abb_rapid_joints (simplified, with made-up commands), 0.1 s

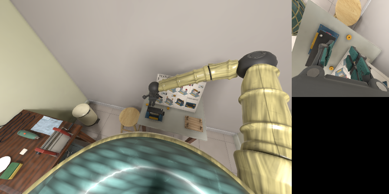R joints 99 16 57 110 76 54 -4, 632 90 146, 16 9 -98, 96 21 18, 48. Torso joints 822. Camera 123 17 864, 60 15 -78, 24 -97 0
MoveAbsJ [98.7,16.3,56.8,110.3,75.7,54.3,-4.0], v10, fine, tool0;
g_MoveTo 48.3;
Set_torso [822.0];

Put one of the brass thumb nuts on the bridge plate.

MoveAbsJ [97.1,12.9,57.1,103.9,78.5,53.5,-15.9], v300, fine, tool0;
g_MoveTo 40.7;
